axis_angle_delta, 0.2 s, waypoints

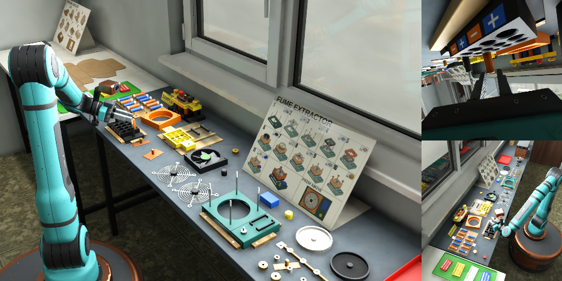R 375 468 79, 89 -30 -34, 32 95 0, 23. Base. Camera 180 -1197 894, 27 83 -49, 95 -32 -2

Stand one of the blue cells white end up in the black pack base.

position: -0.3 2.2 2.0; rotation: 0.26 0.90 0.35 10.8
base: 0.0 0.0 0.0
